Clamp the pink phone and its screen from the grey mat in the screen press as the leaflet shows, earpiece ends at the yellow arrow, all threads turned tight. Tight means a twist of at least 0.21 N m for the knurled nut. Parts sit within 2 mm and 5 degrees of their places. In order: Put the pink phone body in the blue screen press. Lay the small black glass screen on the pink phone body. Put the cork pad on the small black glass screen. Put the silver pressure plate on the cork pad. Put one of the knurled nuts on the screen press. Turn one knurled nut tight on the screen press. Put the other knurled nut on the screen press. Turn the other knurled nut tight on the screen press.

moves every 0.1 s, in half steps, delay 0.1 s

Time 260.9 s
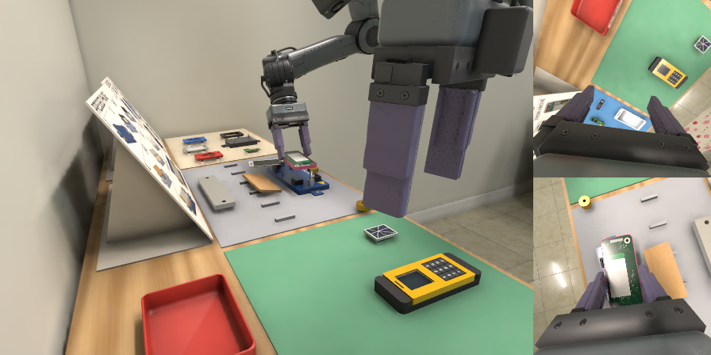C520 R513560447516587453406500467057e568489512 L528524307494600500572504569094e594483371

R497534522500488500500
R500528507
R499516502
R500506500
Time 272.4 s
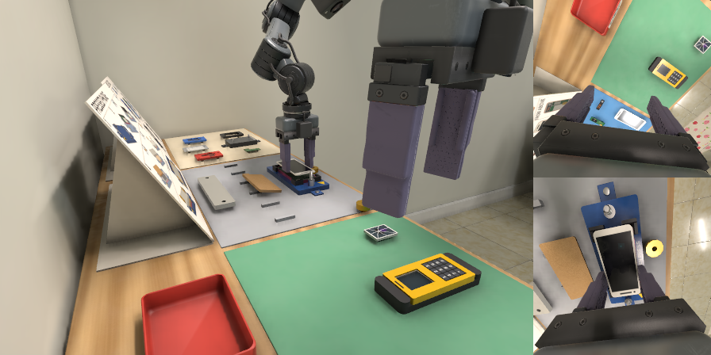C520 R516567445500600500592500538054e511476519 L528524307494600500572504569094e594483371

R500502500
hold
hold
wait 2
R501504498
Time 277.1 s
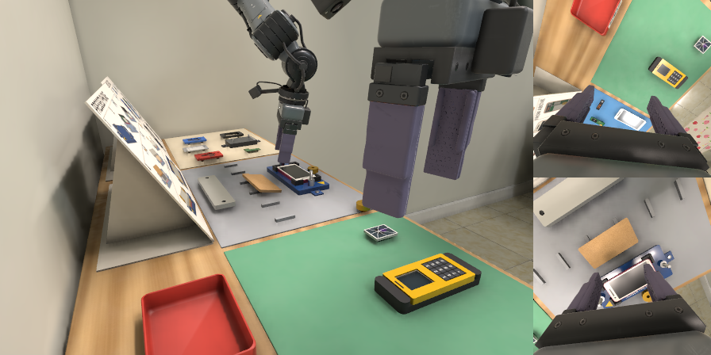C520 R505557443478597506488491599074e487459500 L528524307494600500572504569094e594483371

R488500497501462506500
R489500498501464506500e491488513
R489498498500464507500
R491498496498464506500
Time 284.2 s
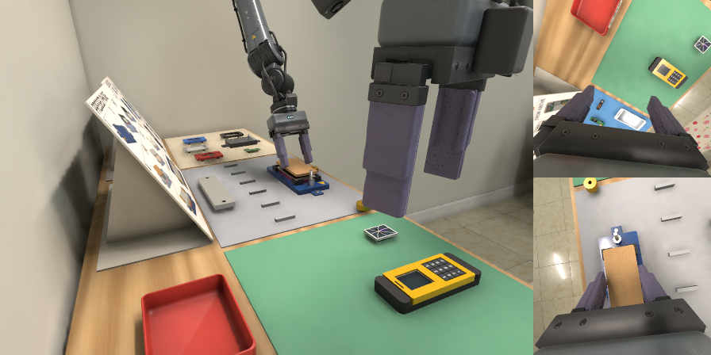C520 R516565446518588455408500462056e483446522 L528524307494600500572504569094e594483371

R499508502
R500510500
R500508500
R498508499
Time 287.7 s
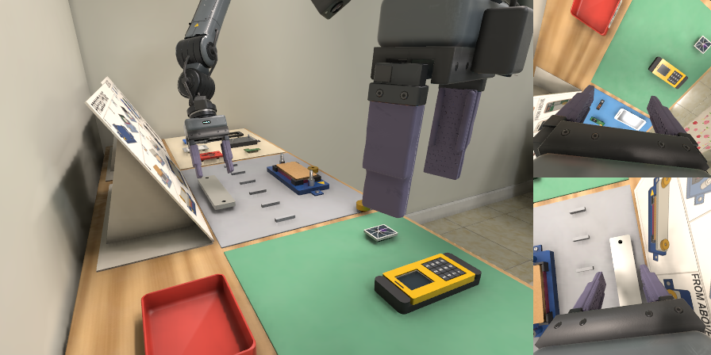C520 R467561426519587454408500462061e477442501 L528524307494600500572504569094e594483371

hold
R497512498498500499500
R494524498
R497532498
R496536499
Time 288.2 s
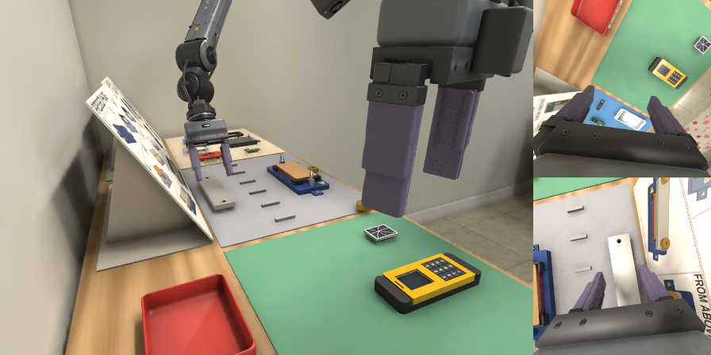C520 R466564426519587454408500462061e478444500 L528524307494600500572504569094e594483371

R498530499
R500520500
R499510502
R499504502
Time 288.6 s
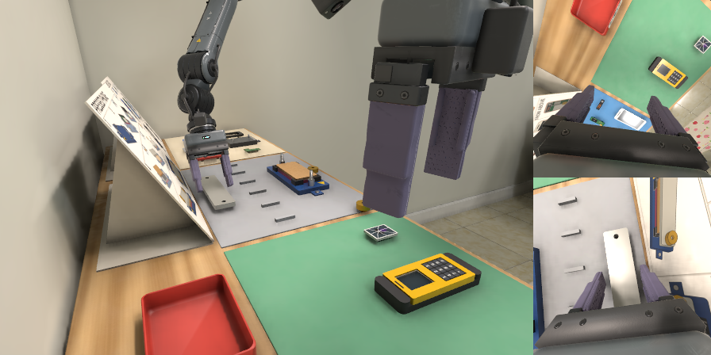C520 R466571426519587454408500462061e481449496 L528524307494600500572504569094e594483371

hold
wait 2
R500502500500500500460
R500502500500500500460
R501502498500500500460
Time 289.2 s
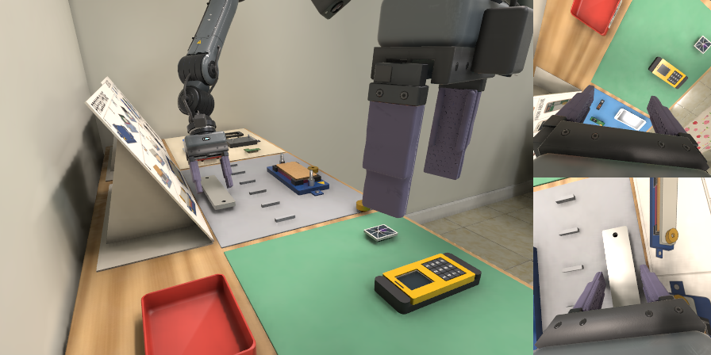C520 R466571426519587454408500462061e481450495 L528524307494600500572504569094e594483371

hold
R500500500500500500460
R499500502500500500490
R500500500500500500490
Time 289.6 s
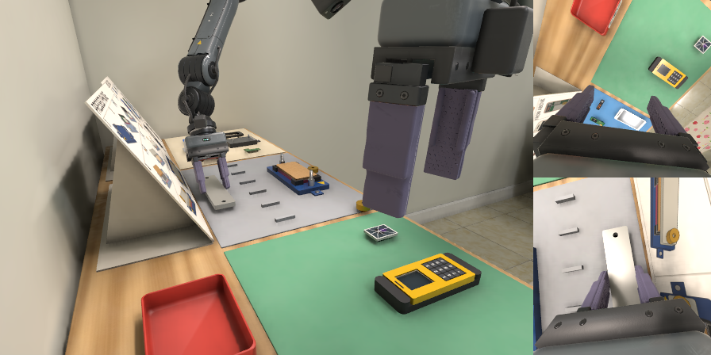C520 R466571425519587454408500462045e481450495 L528524307494600500572504569094e594483371

R500498500500500500490
R500486500
R500470500
R502446501
R512430508
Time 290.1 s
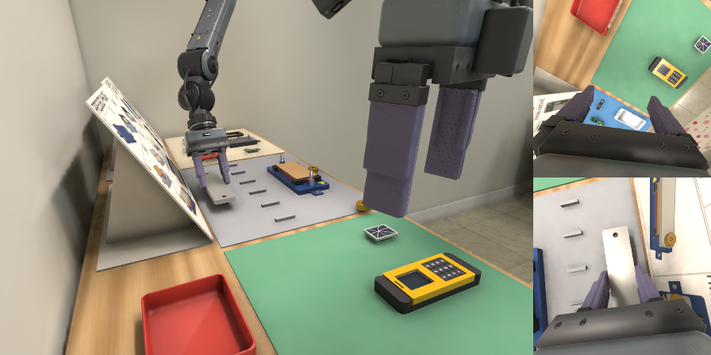C520 R466565426519587454408500462045e478445499 L528524307494600500572504569094e594483371

R540438520
R569458530
R589480536
R597494539
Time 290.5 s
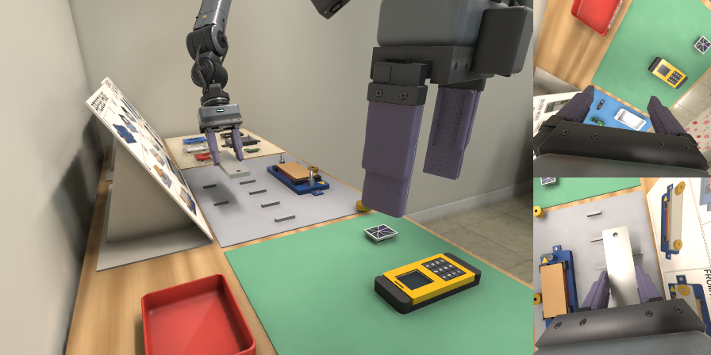C520 R480555432519587454408500462045e477437513 L528524307494600500572504569094e594483371

R600498541
R600498541e512502542
R597500539e512504535
R591502537e514508529
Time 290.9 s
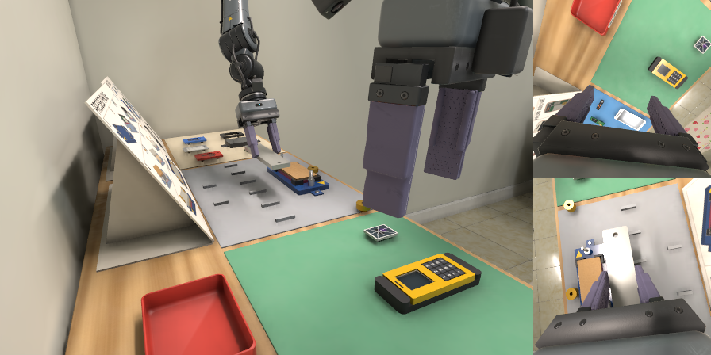C520 R502555441519587454408500462045e479438523 L528524307494600500572504569094e594483371

R575508532
R556514524
R531516514
R513516506
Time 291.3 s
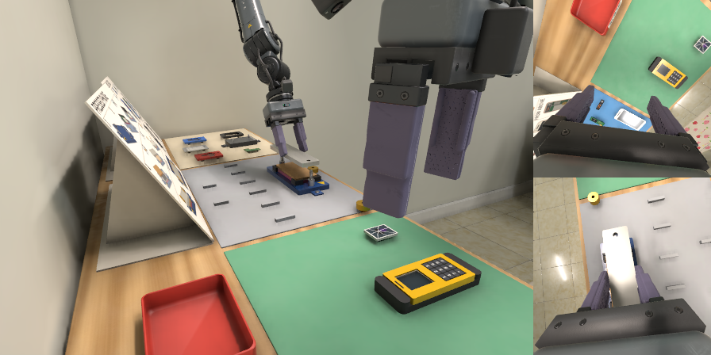C520 R515558446519587454408500462045e482441526 L528524307494600500572504569094e594483371

R502510501
R500504500
hold
hold
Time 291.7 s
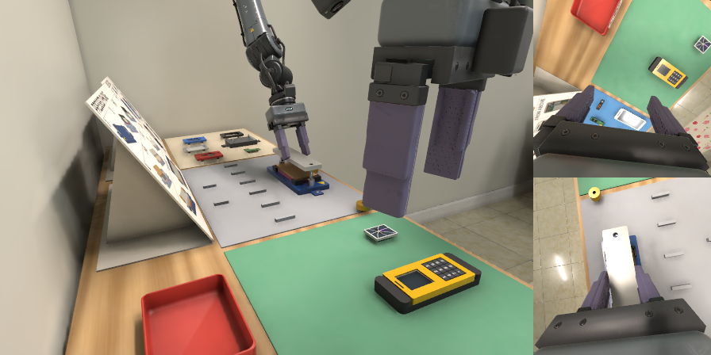C520 R515559446519587454408500462045e482442525 L528524307494600500572504569094e594483371

hold
R498502499
R500506500
R501508498
R500508500
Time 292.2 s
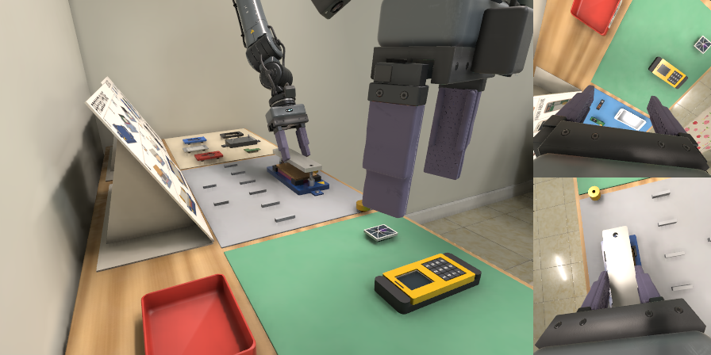C520 R516561446519587454408500462045e483443524 L528524307494600500572504569094e594483371

R499508502
R499512502
R500514500
R500514500
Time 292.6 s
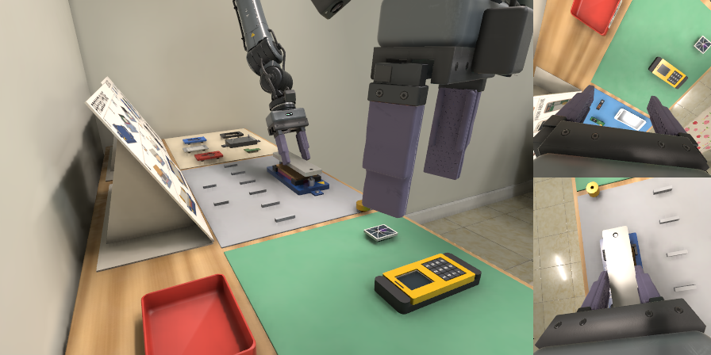C520 R515563446519587454408500462045e483444524 L528524307494600500572504569094e594483371

R500512500
R500512500
R500508500
R500504500
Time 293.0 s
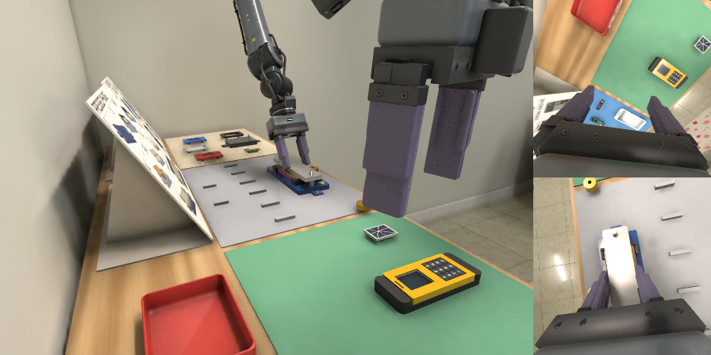C520 R516566446519587454408500462045e484447522 L528524307494600500572504569094e594483371

hold
hold
R499502502500500500513
hold
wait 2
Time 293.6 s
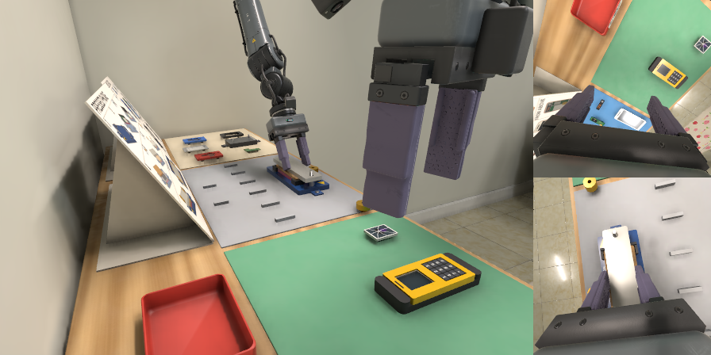C520 R515566446519587454408500462050e484447522 L528524307494600500572504569094e594483371

R500502500
hold
R500494500
R500482500
R503470495502498501488
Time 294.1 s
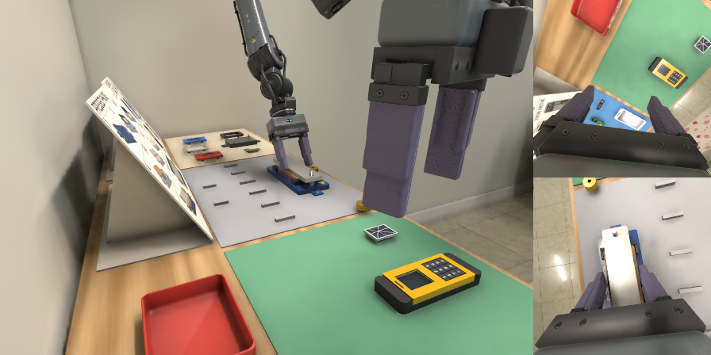C520 R515566446519587454408500462058e483446523 L528524307494600500572504569094e594483371

R511464483506494502500
R523468462509490504500
R538480444514482507500
R547492431519478511500e483514389
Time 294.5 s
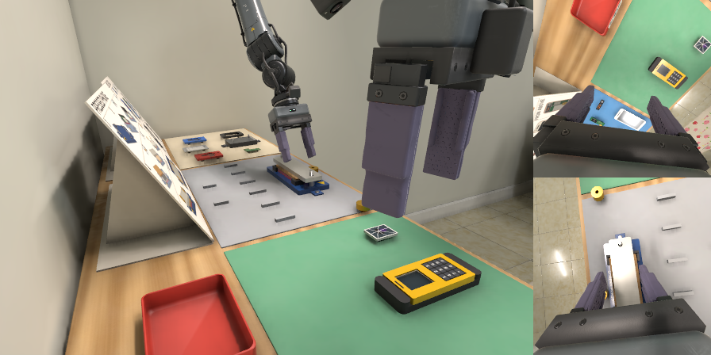C520 R519559441520589460410500456047e480444515 L528524307494600500572504569094e594483371

R549498424523476513500
R549502424522476515500
R551502426522476515500
R551500426520476516500
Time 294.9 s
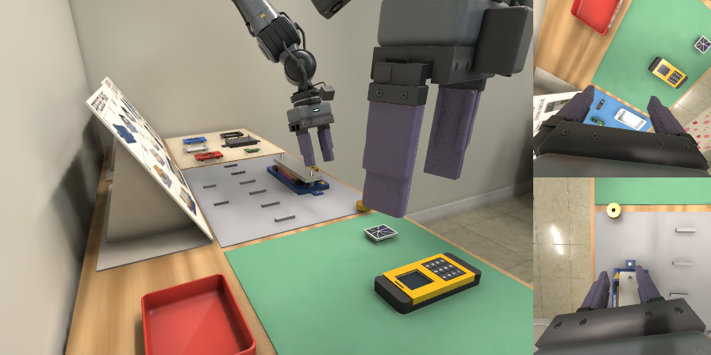C520 R530559424516596478420500440046e481449485 L528524307494600500572504569094e594483371

R548500422518474517500
R545502427518476517500
R541504436516480516500
R535510449513484513500
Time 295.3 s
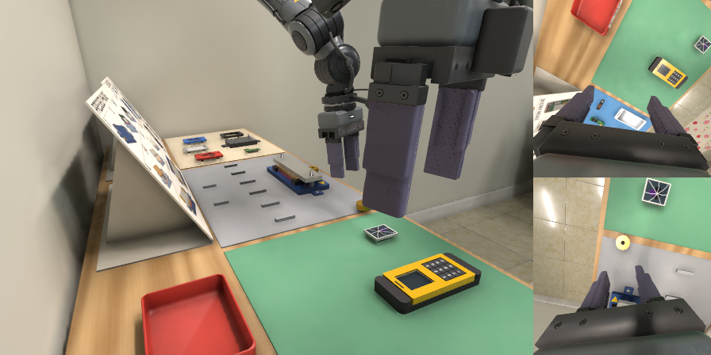C520 R541559407506600494432500426046e495451456 L528524307494600500572504569094e594483371

R526518462508488510500
R516522477505492506500
R506520492
R499512497
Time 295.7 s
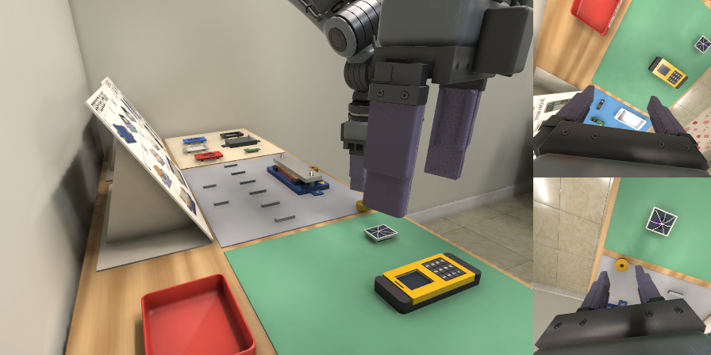C520 R546562400501600500438500421046e503453447 L528524307494600500572504569094e594483371

R497506501
hold
R500502500
hold
